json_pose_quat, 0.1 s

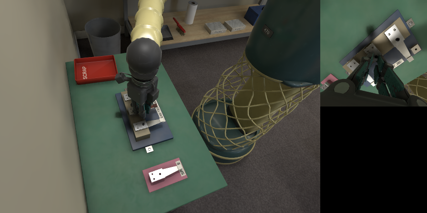R 787 180 72, 0 0 -100, -80 -59 0, 14. Camera 891 523 605, -26 -52 -81, -95 30 11
{"arm": {"position": [0.787, 0.180, 0.072], "rotation": [0.001, -0.893, 0.450, 0.000], "gripper": 0.014}}

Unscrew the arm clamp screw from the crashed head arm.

{"arm": {"position": [0.789, 0.181, 0.072], "rotation": [0.001, -0.866, 0.500, -0.001], "gripper": 0.006}}
